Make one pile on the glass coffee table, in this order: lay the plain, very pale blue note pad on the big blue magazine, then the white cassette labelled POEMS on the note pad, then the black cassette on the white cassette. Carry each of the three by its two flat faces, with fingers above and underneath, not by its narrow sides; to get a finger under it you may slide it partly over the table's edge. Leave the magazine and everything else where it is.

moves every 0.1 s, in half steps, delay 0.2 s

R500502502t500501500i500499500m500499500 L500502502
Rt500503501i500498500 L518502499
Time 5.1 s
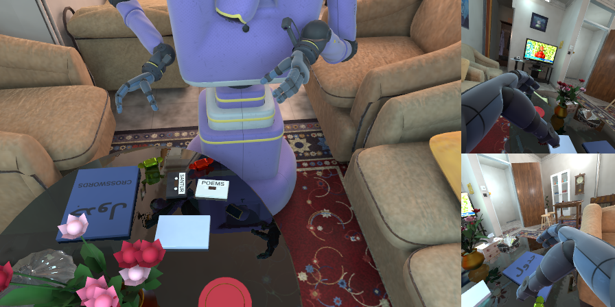C546 R431648434511559420407479471082t517489604i526592607m507592607e407605533 L526611403422552465474524594083t517511604i526408607m507408607e593634492

Rt500511503i500492502m500496501 L544502496
Rt500506501i500498500m500499500 L572502493
Rt500511502i500494501m500498500 L594502490
Rt500500499i500497499m500497499 L607504488
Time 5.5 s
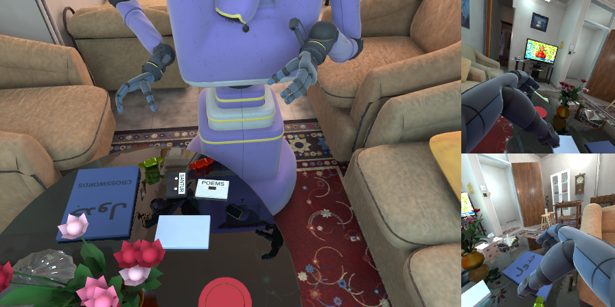C546 R430648434511559420407479471081t517493605i526590607m507590607e407605533 L531611403422552465474524594083t517511604i526408607m507408607e597633492

Rt500499499 L609504488
Rt500499499i500496500m500496500 L607502486
Rt500502500i500495500m500495500 L607502486500498500500
Ri500498500m500499500 L609504488
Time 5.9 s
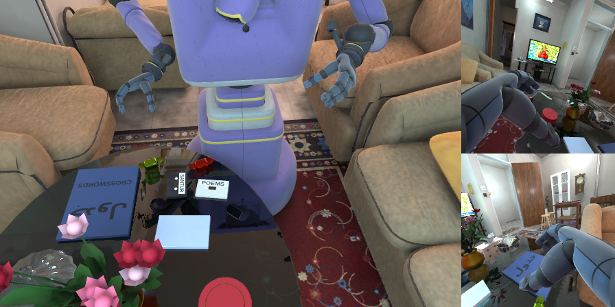C546 R431648434511559420407479471071t517498606i526585607m507585607e407605533 L555611400422552465474524594083t517511604i526408607m507408607e619622496

Rt500512501i500492500m500496500 L608504490
Rt500499500i500499500m500500499 L596502490
Rt500507500i500493500m500496500 L576502491
Rt500496499i500501500m500501500 L548502494
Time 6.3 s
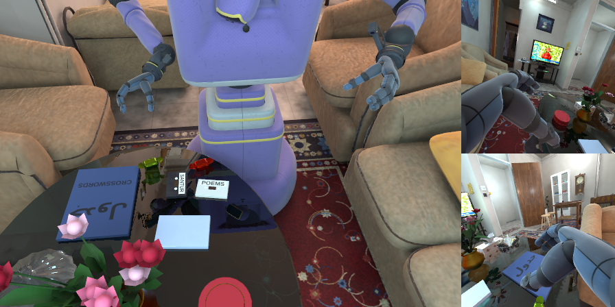C546 R431648434511559420407479471059t517505606i526580607m507580607e407605533 L579611397422552465474524594083t517511604i526408607m507408607e638602500

Ri500501500m500501500 L520502499
hold
hold
hold
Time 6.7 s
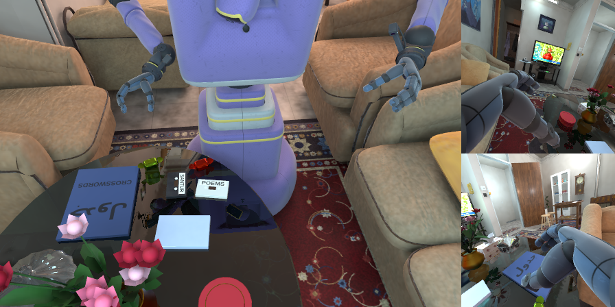C546 R431648434511559420407479471062t517502606i526580607m507580607e407605533 L587611396422552465474524594083t517511604i526408607m507408607e647585499

Rt500499500
hold
L498502504
hold
L498500504
L498500502
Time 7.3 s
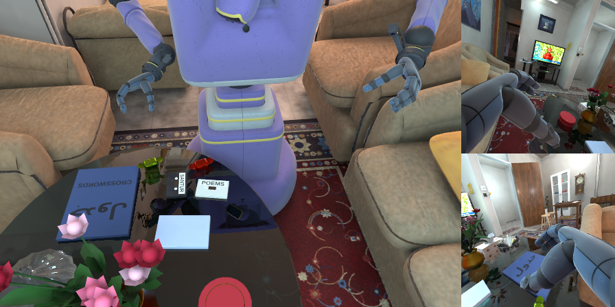C546 R431648434511559420407479471064t517501606i526580607m507580607e407605533 L587611396422552465474524594083t517511604i526408607m507408607e647586499

hold
R500504502
R500502500
R504500494496496500500
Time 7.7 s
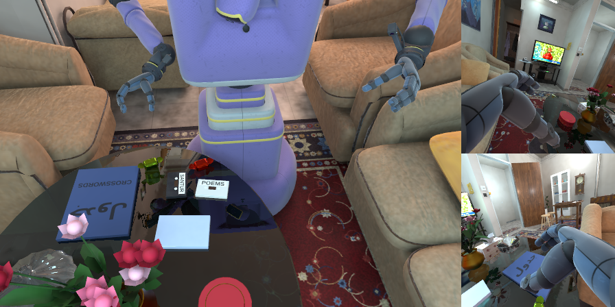C546 R431648434511559420407479471064t517500606i526580607m507580607e407605533 L587611396422552465474524594083t517511604i526408607m507408607e646586499

R509496486494492500500
R515494479494490498500
R521492471490488498500
R525488465488484500500
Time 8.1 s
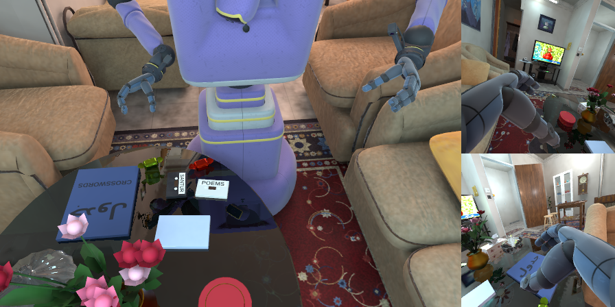C546 R432647432514557419408478468064t517500606i526580607m507580607e407605532 L587611396422552465474524594083t517511604i526408607m507408607e646586499

R530484459486480499500e495518476
R536480455484476499500e495520472
R540478452482474499500e493522464
R546474448482472501500e490524458
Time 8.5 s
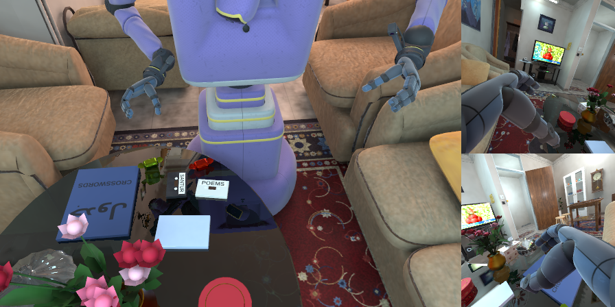C546 R439644423526549417412475459064t517500606i526580607m507580607e406609527 L587611396422552465474524594083t517511604i526408607m507408607e646586499

R550468448480468503500e488524453
R554464448478466505500e486522449
R558462450478464505500e486522443
R560460452478462507500e486520439
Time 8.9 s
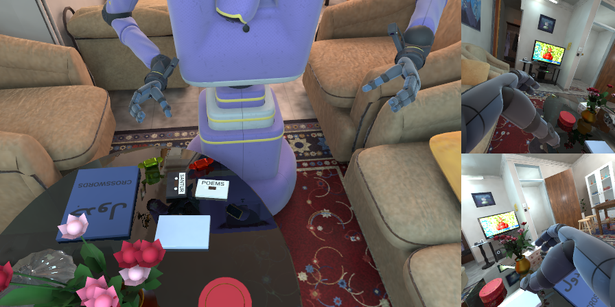C546 R448638413541539418422468446064t517500606i526580607m507580607e404615518 L587611396422552465474524594083t517511604i526408607m507408607e646586499

R560462454478460511500e487516435
R562460459477458515500e487514431
R560460462479458517500e485510427
R558464464479458519500e485506425
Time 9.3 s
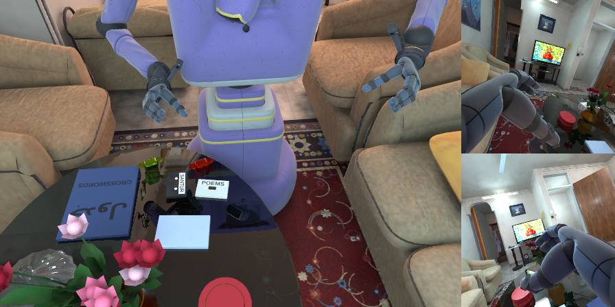C546 R464627401564529429446451432064t517500606i526580607m507580607e402619505 L587611396422552465474524594083t517511604i526408607m507408607e646586499

R555466468479458525500e485500423
R549470472481460529500e485494421
R541474474483462531500e483490421
R533480471483464533500e485484421
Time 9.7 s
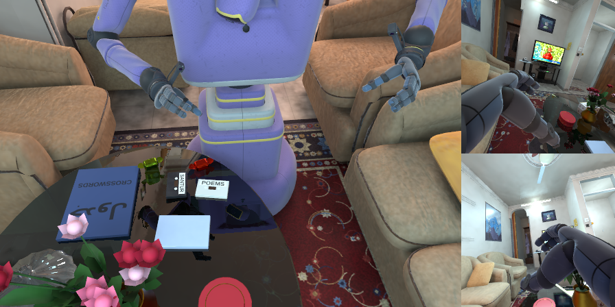C546 R478619393579531447478434428064t517500606i526580607m507580607e399621489 L587611396422552465474524594083t517511604i526408607m507408607e646586499

R525484471484466537500e487478423
R515488471488470542500e487472425
R511492472490472542500e489470429
R507502476496476540500e491468432
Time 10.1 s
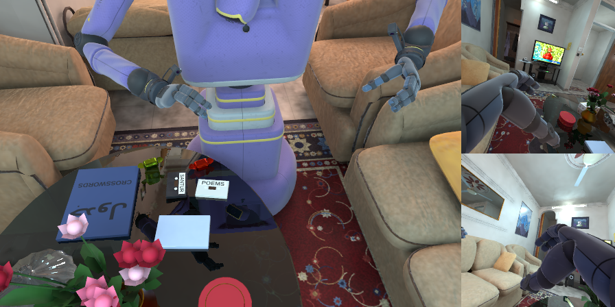C546 R485615387580548464516425436064t517500606i526580607m507580607e396617472 L587611396422552465474524594083t517511604i526408607m507408607e646586499

R509514486506478538500e493466436
R512530495518482541500e499468438
R510544502528488541500e502468440
R502552504534496541500e504468444
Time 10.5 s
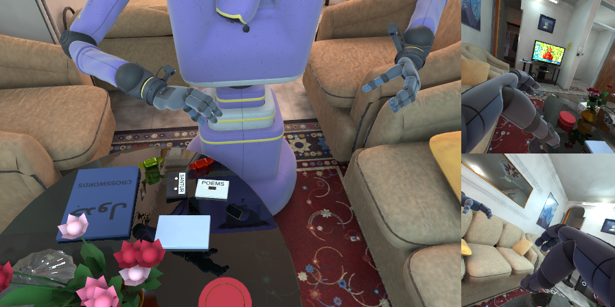C546 R487616383569568476546433442064t517501606i526580607m507580607e394611458 L587611396422552465474524594083t517511604i526408607m507408607e646586499

R490554500534504543500e506466446
R478550495530512543500e506464450
R467542487524520543500e506462454
R455534480520526543500e506462458
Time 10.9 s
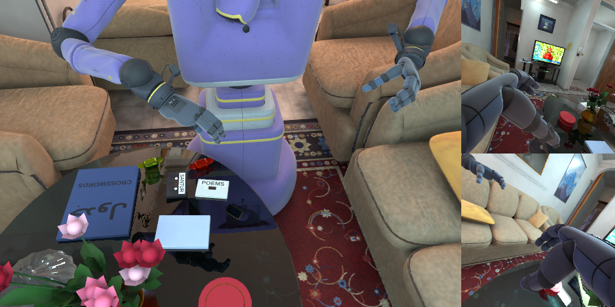C546 R486629383540592500565471430064t517501606i526580607m507580607e394604446 L587611396422552465474524594083t517511604i526408607m507408607e646586499

R447524476514530543500e506462462
R441516472508534540500e503462464
R437508467503538536500e503462468
R435500465499538534500e503464472
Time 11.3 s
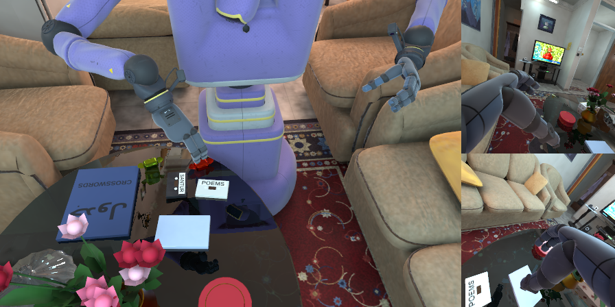C546 R475636378510599508553501415064t517501606i526580607m507580607e395595437 L587611396422552465474524594083t517511604i526408607m507408607e646586499

R437492467495538530500e505464476
R439488469493538526500e503468480
R443482472489534524500e503470482
R447480474489532522500e503472484
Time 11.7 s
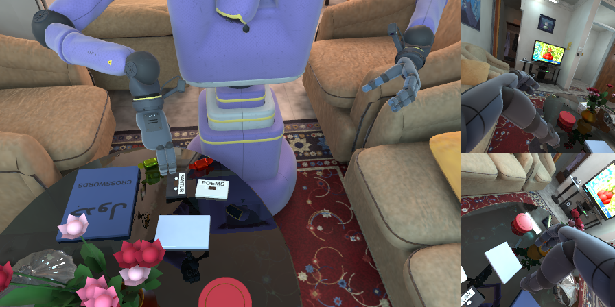C546 R460635371488599507524509403064t517501606i526580607m507580607e395587432 L587611396422552465474524594083t517511604i526408607m507408607e646586499

R453478478487528517500e503474486
R459480482487524515500e502478488
R465482485490522512500e502482490
R472484489490518510500e504486492
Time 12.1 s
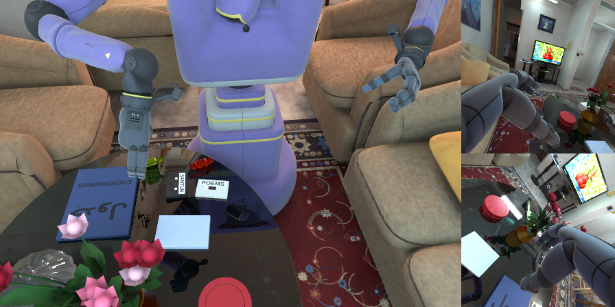C546 R449630365475597502500503400064t517501606i526580607m507580607e395581429 L587611396422552465474524594083t517511604i526408607m507408607e646586499

R480488493492512508500e502490494
R488492496496508504500e502492494
R492496498498504502500
hold
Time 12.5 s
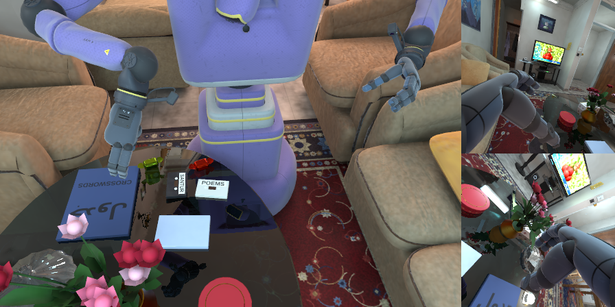C546 R443627362469595499488496401064t517501606i526580607m507580607e395578427 L587611396422552465474524594083t517511604i526408607m507408607e646586499

hold
hold
R500504502 L500504502
R500512502e504528500 L500512502502500500500e502506494
R500526502e504554502 L500522502e502518494
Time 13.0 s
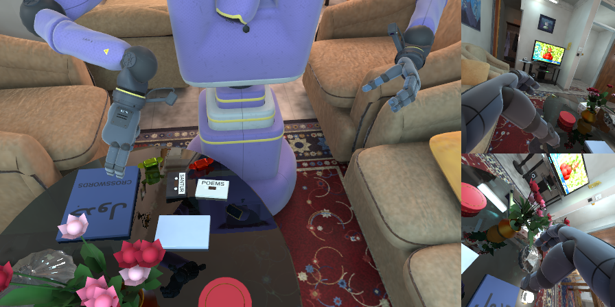C546 R442626362468595499487495401064t517501606i526580607m507580607e395578427 L587611396422552465474524594083t517511604i526408607m507408607e646586499

R500540502e502568500 L498536500e500532496
R500546500500500500500e502572498 L498544502e500542496
R500554500e504578498 L500552502e498546496
R500550502e502572498 L500552502e498544496
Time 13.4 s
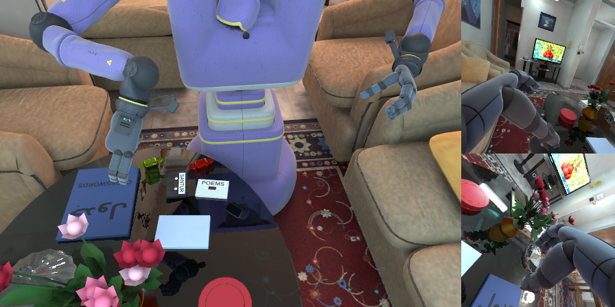C546 R443632362469595500487495401064t517501606i526580607m507580607e396587428 L587616396422552466474523594083t517511604i526408607m507408607e647590499

R498544502500500500500e500562496 L500544502e500540496
R498544502e500560494 L500542502500500500500e500540496
R500546502e502562494 L498544502e500540496
R500542502e502558492 L498540502e500538496
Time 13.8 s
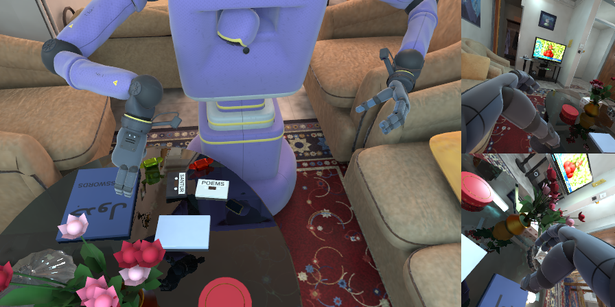C546 R443644362468595500487496401064t517501606i526580607m507580607e396603427 L587628396422552465474523594083t517511604i526408607m507408607e646600499

R500538500e500556492 L500538502e500536496
R498540502e502558492 L500542502e500538496
R500544502e502560494 L500544502e500538496
R500542502e502558494 L500542502e500538498
